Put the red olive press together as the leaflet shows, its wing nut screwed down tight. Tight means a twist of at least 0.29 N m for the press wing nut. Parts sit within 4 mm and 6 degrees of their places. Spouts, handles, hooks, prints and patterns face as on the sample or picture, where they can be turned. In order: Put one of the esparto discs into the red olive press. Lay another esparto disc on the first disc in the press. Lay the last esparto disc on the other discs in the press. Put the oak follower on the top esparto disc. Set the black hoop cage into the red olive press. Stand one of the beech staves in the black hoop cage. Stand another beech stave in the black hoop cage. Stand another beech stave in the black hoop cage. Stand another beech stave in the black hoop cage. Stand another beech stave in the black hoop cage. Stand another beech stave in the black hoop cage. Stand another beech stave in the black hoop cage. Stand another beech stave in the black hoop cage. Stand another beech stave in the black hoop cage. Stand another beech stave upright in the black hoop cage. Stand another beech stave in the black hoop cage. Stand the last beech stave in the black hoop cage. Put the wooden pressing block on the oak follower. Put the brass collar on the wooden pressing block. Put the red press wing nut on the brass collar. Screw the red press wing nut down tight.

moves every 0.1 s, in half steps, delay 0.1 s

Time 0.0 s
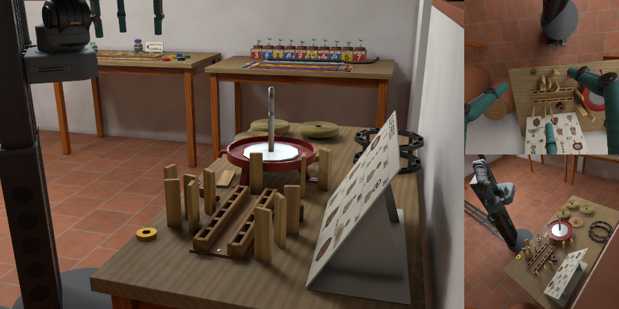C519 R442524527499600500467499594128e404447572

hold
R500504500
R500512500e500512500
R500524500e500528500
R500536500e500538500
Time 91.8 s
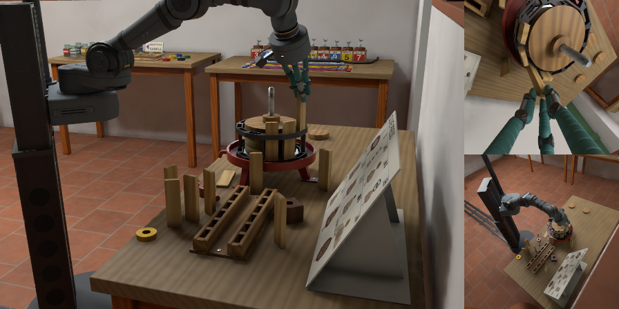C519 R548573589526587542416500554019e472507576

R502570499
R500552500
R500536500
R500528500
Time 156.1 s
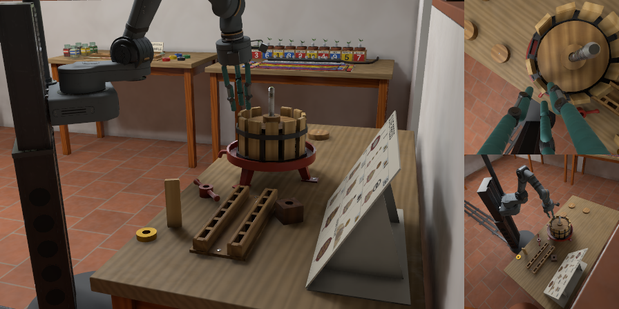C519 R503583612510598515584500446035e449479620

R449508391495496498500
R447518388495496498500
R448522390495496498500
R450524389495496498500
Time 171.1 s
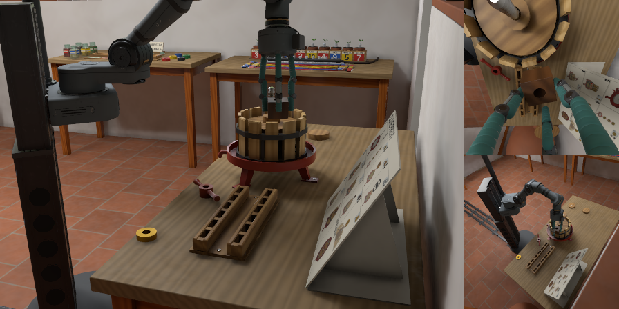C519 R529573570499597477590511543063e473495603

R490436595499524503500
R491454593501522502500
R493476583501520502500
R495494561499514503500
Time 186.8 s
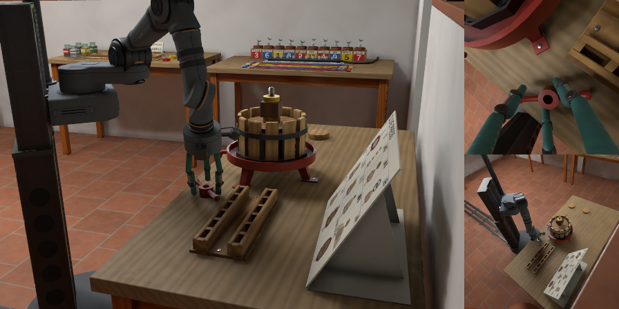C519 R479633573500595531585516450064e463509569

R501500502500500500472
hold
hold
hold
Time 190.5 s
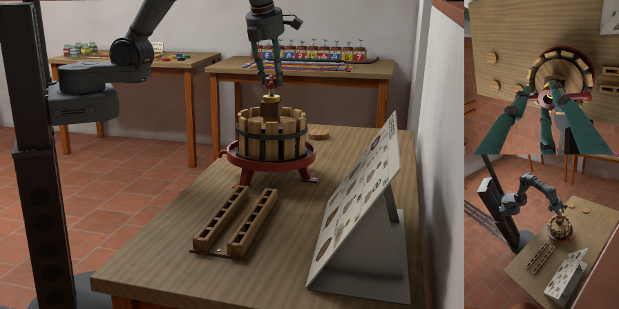C519 R529564607516595526546516413044e462486608

R498510501
hold
R499502498
hold
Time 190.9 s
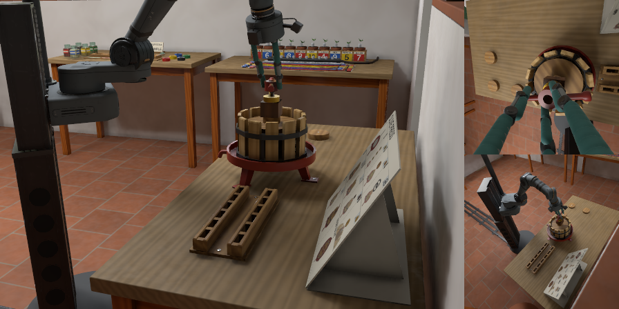C519 R529566607516595526546516413044e462487609

hold
R498498501500500500500
hold
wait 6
R498498501500500500516
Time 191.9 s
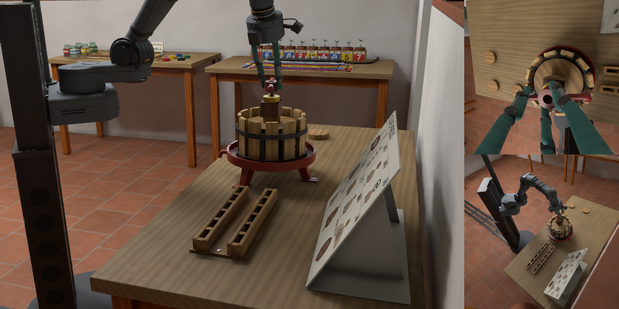C519 R529566607516595527546517413044e463487608

hold
R500500500
hold
hold
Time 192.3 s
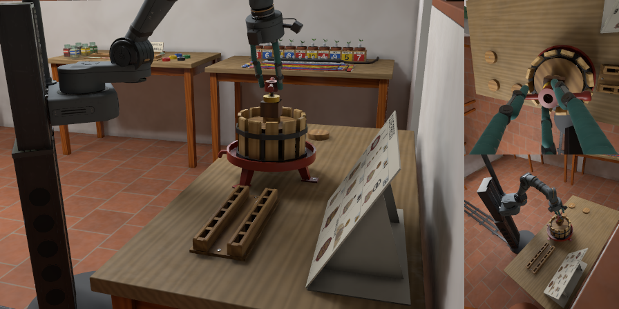C519 R529566607516595527546517413059e463487608

R500488500499500498500
R500468500
R491460504493500503500
R479464511485500511500
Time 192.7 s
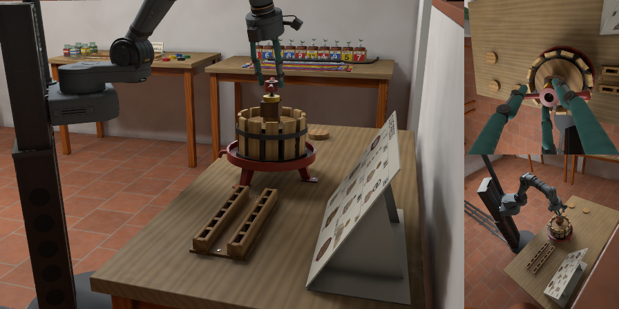C519 R529562607516595526546516413060e462486608

R465482521476500516500
R454504525470500521460
R458518524472500520460
R474518515480500515460
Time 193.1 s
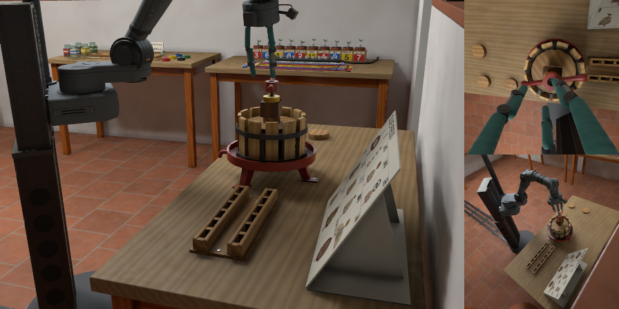C519 R522558610506599510545506411059e460484617

R485514506489500509460
R494506500495500504460
R498502501500500500463
hold
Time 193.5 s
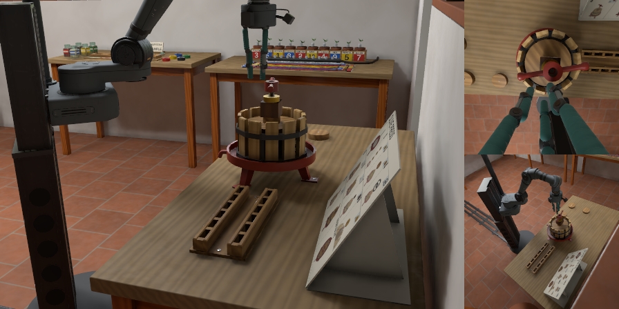C519 R518561612499600500545500411028e460484622

hold
hold
hold
R500522500
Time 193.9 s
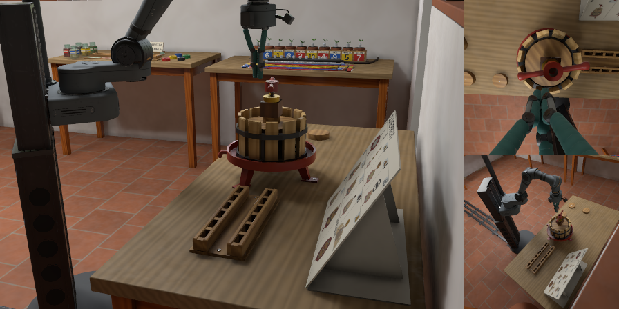C519 R518561612500600500545500411002e460484622

R501540502
R512536508
R524518516
R535508518
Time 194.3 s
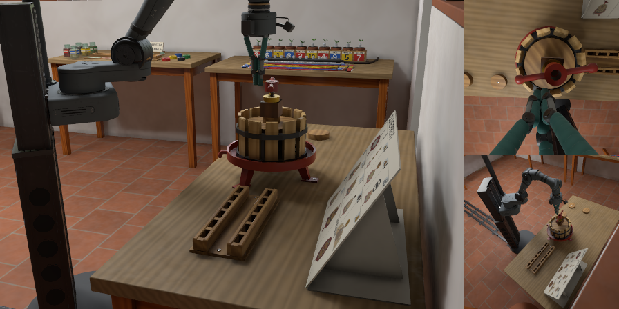C519 R519567613499600500545501411002e462485623

R545502514
R558500500500500500500
R569502482
R566504460
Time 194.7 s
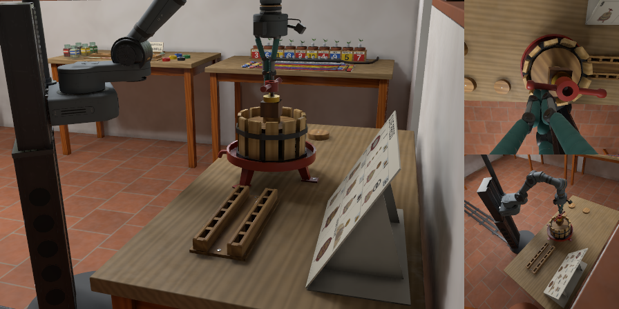C519 R528568616498600500545500411002e471492622

R549502441
R523500425
R499500420
R472500427
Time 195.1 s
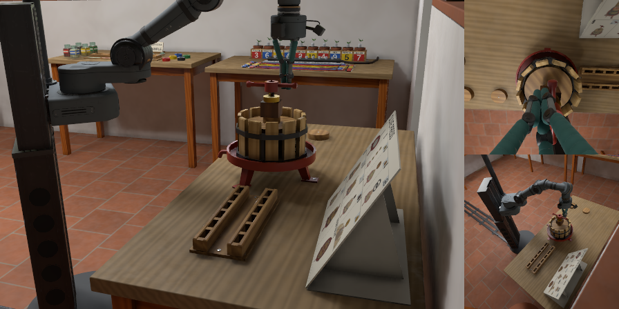C519 R539569604499600500545501411002e482504612

R450500441
R431498468
R422498495
R426500524
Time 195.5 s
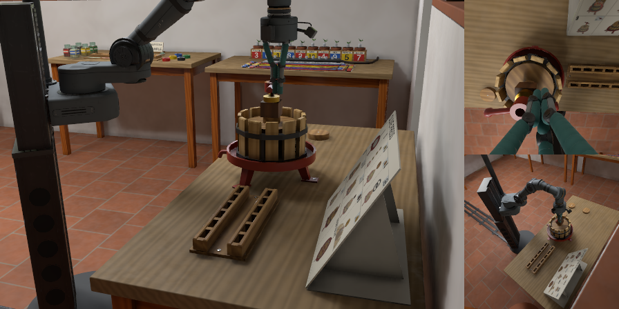C519 R529569592500600501545501411002e472494608

R437502546
R457502563
R481502575
R510502576
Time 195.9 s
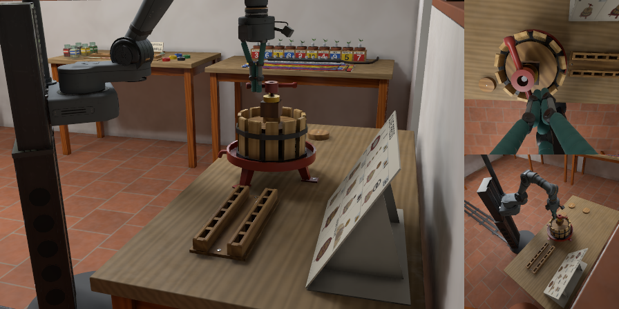C519 R516569600500600500545500411002e460485617

R535502570
R557502550
R572502527
R576502497
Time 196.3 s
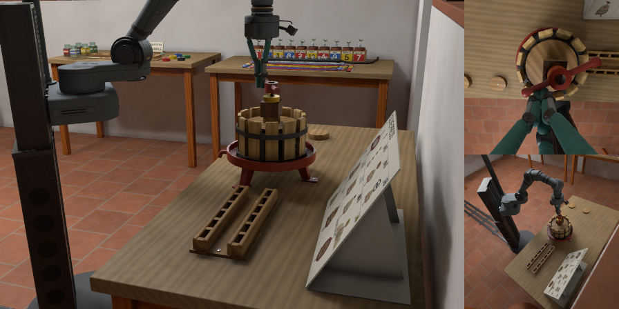C519 R522569615498600499545500411002e465488624

R575502471
R558502446
R538502430
R510502420
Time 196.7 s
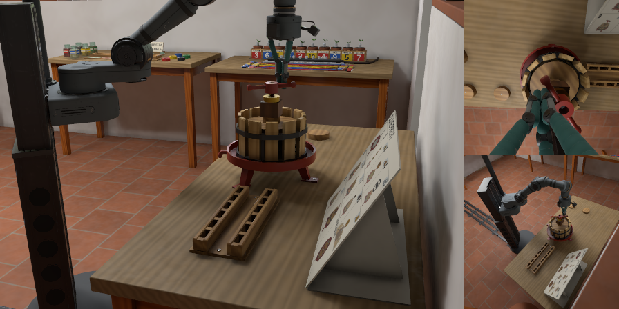C519 R537569610498600500545501411002e480501617

R485500422
R459498437
R438500454
R426500483
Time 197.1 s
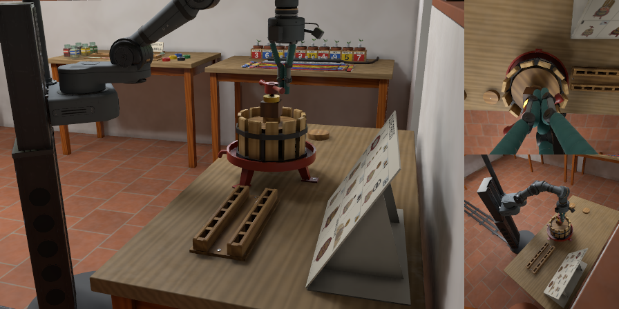C519 R535570594499600500545501411002e478500608

R424500510
R433500536
R445500555
R471502571
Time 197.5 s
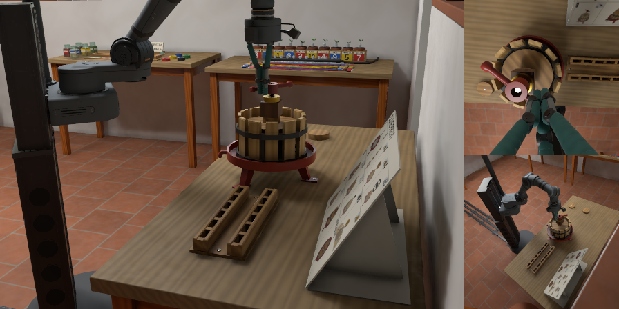C519 R519570595501600500545500411002e463487614

R495502578
R524502573
R548502558
R567502537
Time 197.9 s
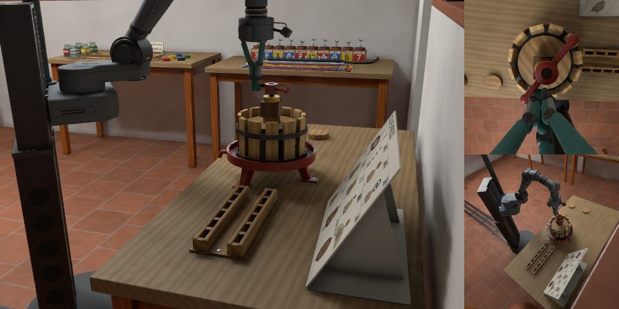C519 R517570611499600500545500411002e461486623

R576502512
R576502484
R567502459
R545502436
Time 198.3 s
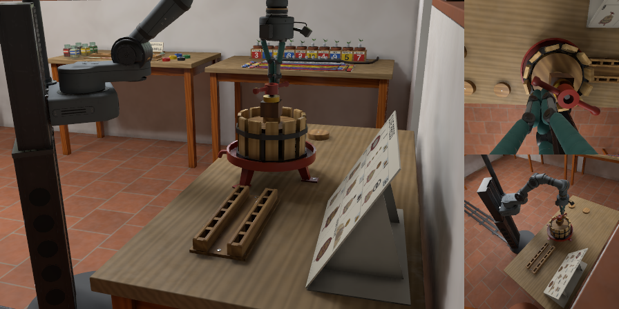C519 R533570615498600499545500411002e475496622

R524502423
R496500422
R470500428
R447498444
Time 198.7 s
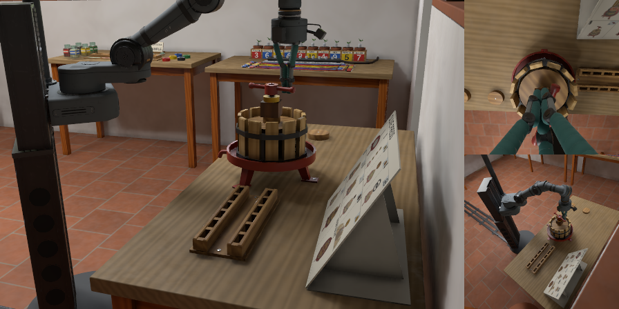C519 R538571600499600501545501411002e481504611

R431498468
R425500496
R425502522
R437502548
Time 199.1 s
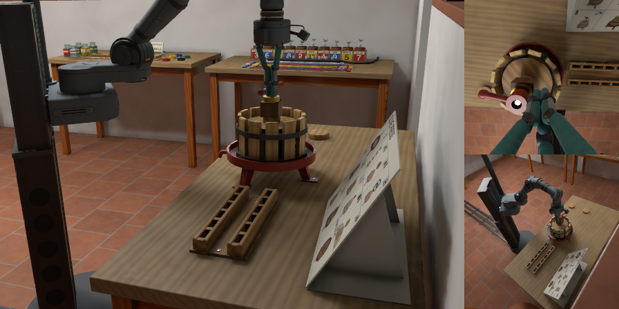C519 R525571592501600501545500411002e468492611

R458500565
R484500576
R510502576
R538504565
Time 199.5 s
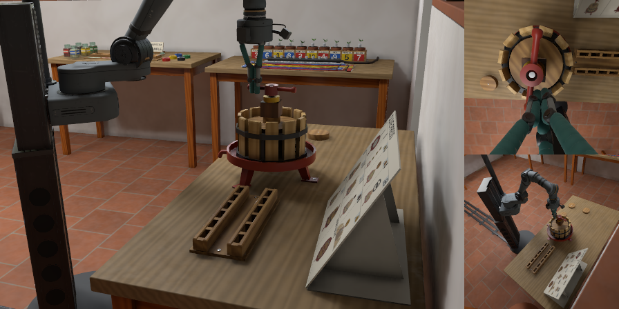C519 R515571605500600500545500411002e460485621

R558502552
R572502522
R576502497
R571502468
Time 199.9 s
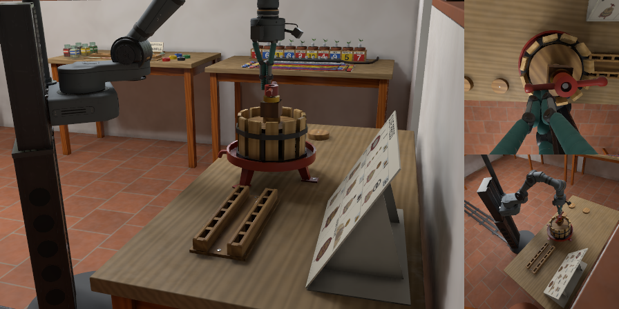C519 R526571616498600499545500411002e470492624

R558502448
R534502430
R510502420
R481500423
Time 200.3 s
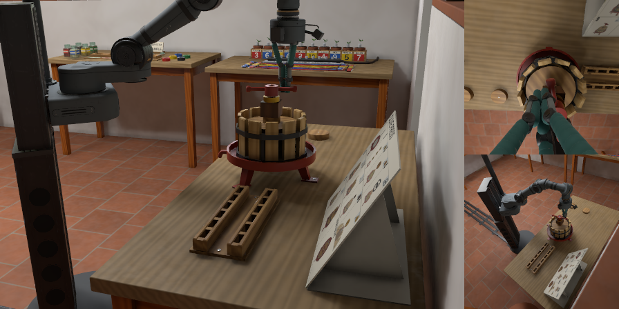C519 R539572606498600500545501411002e481504615

R458500435
R437498457
R425498481
R425500512
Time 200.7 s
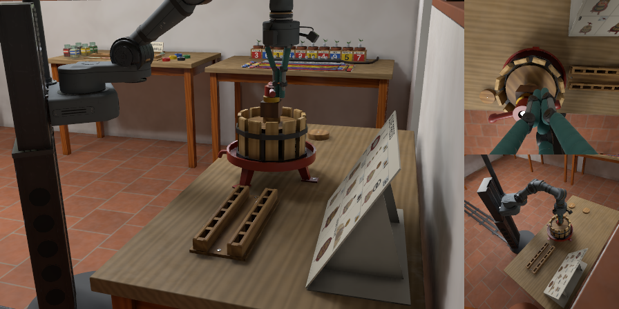C519 R531572592500600501545501411002e474497609

R431502537
R448502558
R469502571
R499502576
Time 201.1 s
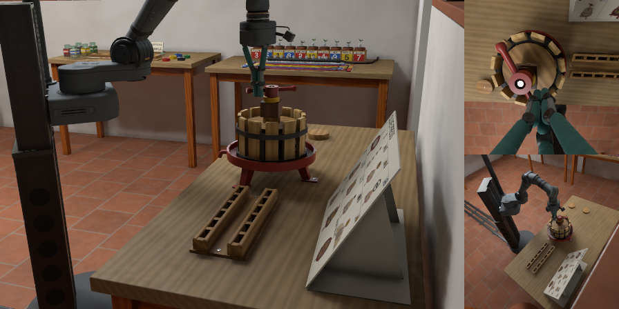C519 R517572599501600500545500411002e461487618

R521502571
R532502552
R529500529
R517500515
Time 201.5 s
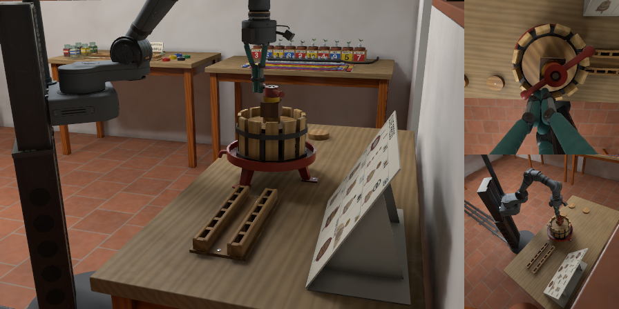C519 R519572613499600499545500411002e463488625

hold
hold
hold
R502500499
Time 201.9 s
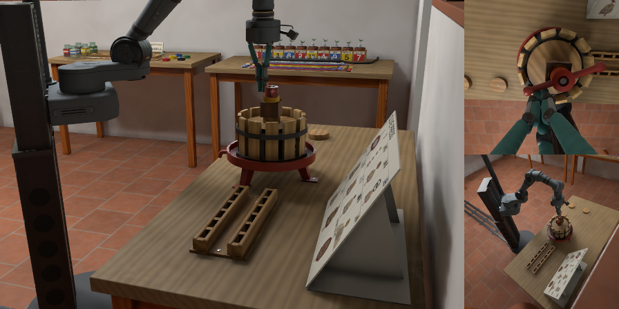C519 R521572615499600500545501411002e464489626

R504500500
R510500502
R510500504
R510500504
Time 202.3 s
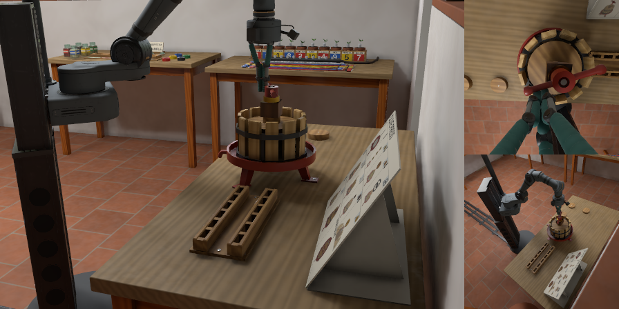C519 R522572615499600500545501411002e465489626

R512500502
R512500502
R512502502
R513500501
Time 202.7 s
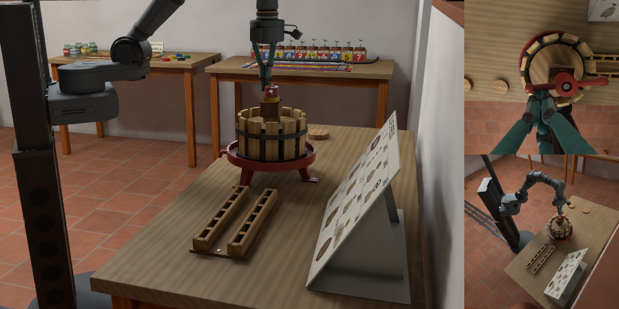C519 R524572616499600500545501411002e467491626

R515500500
R517500499
R502502499500500500500
R500502500499498498500
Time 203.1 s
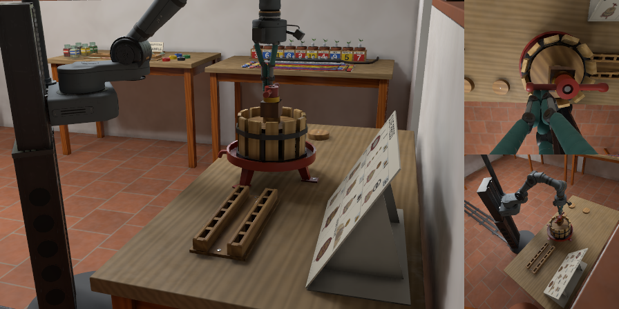C519 R526572616498600500544501410002e470492625

hold
hold
hold
hold
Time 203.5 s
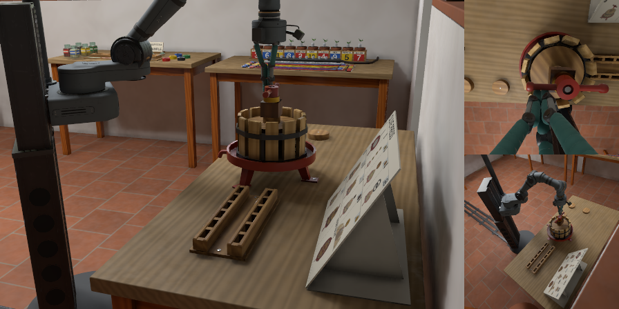C519 R526572616499600500545501411002e469491625

R493492499
R484480498499500498540
R481456497500500500540
R482436499500500500540
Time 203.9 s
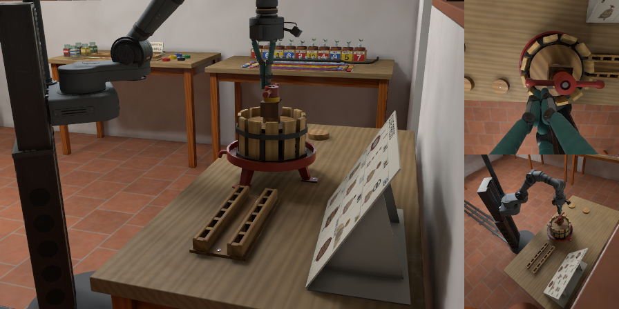C519 R523569616499600500545500411003e466490626

R478434498500500500540
R466440501501500502540
R451448503501500502540
R441454505501500502539
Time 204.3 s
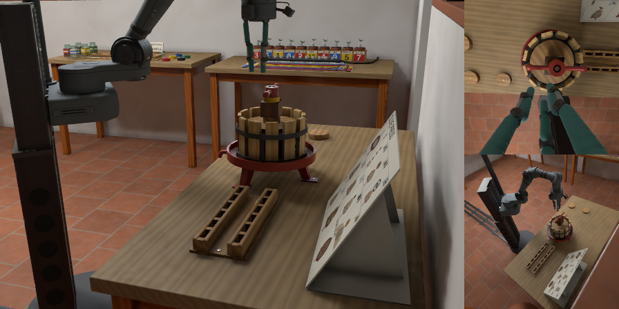C519 R517555616500600500545500411035e461485625

R433466506
R431480505
R443490504
R462494503
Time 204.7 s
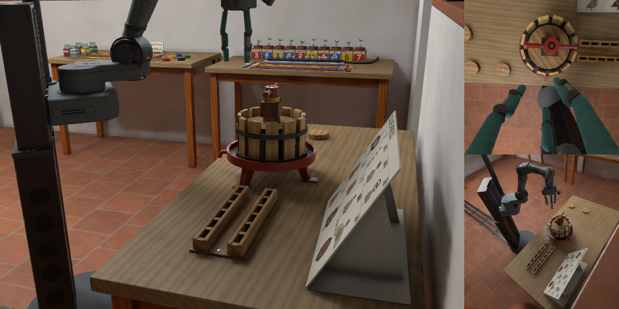C519 R503548617500600500545500411070e447478628

R483498501
R496502500
hold
hold
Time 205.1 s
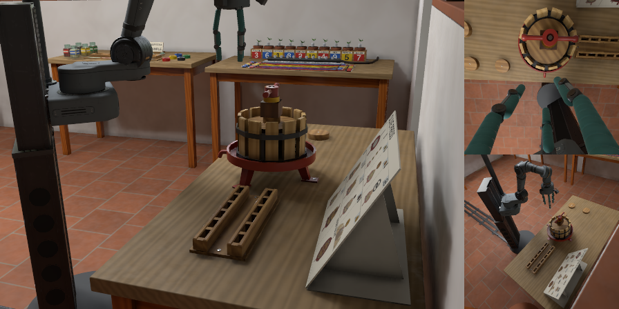C519 R500548617499600500545501411070e442477629

hold
hold
hold
hold
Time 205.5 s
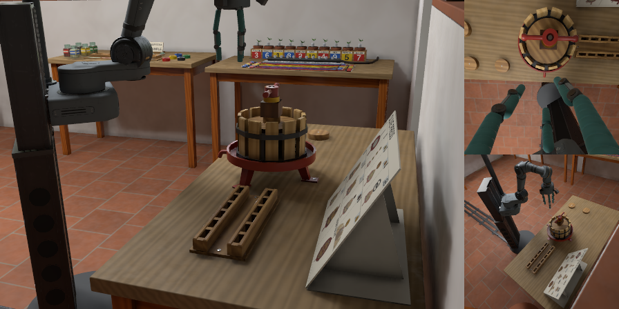C519 R500548617499600500545501411070e443477629

hold
hold
hold
hold
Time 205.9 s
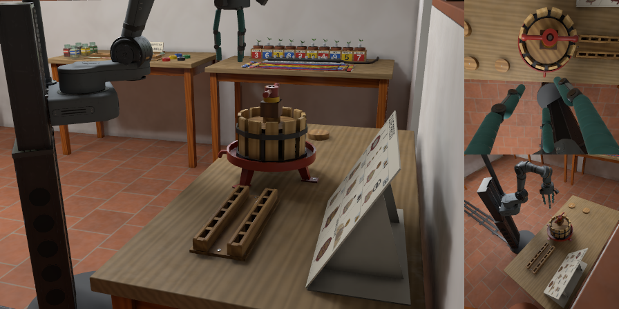C519 R500548617499600500545501411070e443477629

done
